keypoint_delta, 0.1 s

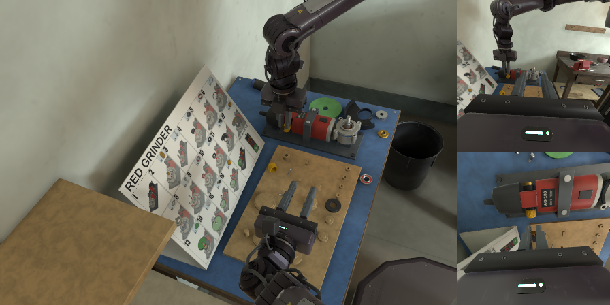R 61 811 801, 0 100 0, 90 0 -43, 9. L 70 685 480, 43 0 90, 90 0 -43, 30. Base. Camera 898, -9 75 66, 99 12 0

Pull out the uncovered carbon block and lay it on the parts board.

R491536476502500497494500501 L500500500501500500501499500 B500500500
